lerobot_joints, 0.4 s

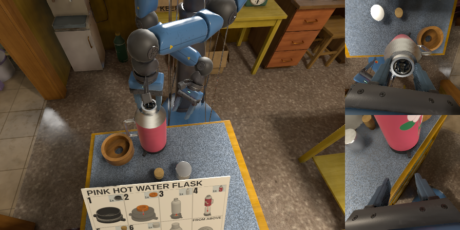R joints -44 -14 97 -37 -84 -86, 361 -129 78, 41 -42 -80, -72 -70 0, 59. L joints -51 47 55 0 -102 -140, 461 -261 281, 0 -1 -100, -19 -98 1, 54. Torso joints 810. Base. Camera 873 -241 797, -57 8 -82, 11 99 2
{"right_j1.pos": -44.0, "right_j2.pos": -13.6, "right_j3.pos": 96.6, "right_j4.pos": -36.7, "right_j5.pos": -84.2, "right_j6.pos": -85.7, "right_grip.pos": 63, "left_j1.pos": -51.3, "left_j2.pos": 47.1, "left_j3.pos": 55.0, "left_j4.pos": 0.1, "left_j5.pos": -101.8, "left_j6.pos": -139.8, "left_grip.pos": 57, "t1.pos": 810.2, "forward.pos": 0.0, "left.pos": 0.0, "turn_left.pos": 0.0}

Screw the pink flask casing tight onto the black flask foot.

{"right_j1.pos": -44.1, "right_j2.pos": -13.6, "right_j3.pos": 96.6, "right_j4.pos": -36.7, "right_j5.pos": -84.2, "right_j6.pos": -85.7, "right_grip.pos": 63, "left_j1.pos": -51.2, "left_j2.pos": 47.1, "left_j3.pos": 55.1, "left_j4.pos": 0.2, "left_j5.pos": -102.0, "left_j6.pos": -167.4, "left_grip.pos": 53, "t1.pos": 810.2, "forward.pos": 0.0, "left.pos": -0.2, "turn_left.pos": 0.0}
